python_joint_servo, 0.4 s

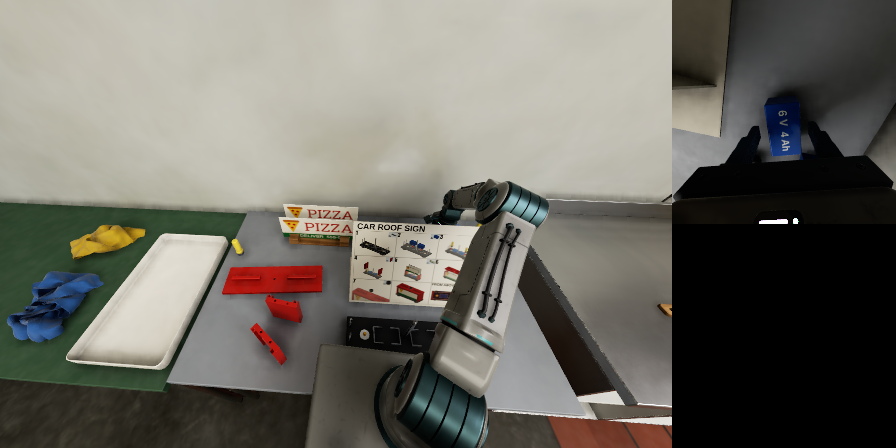R joints 28 62 17 73 -21 47 -119, 661 -202 33, 2 -1 -100, 92 39 1, 68. Torso joints 590. Base. Camera 3 159 781, 68 8 -73, 11 -99 0
arm.servo_j([0.489, 1.088, 0.292, 1.267, -0.360, 0.817, -2.077])
arm.gripper.move(0.068)
torso.move(0.590)
base.move(0.000, 0.000, 0.000)

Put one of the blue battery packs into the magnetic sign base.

arm.servo_j([0.487, 1.093, 0.291, 1.265, -0.361, 0.814, -2.075])
arm.gripper.move(0.028)
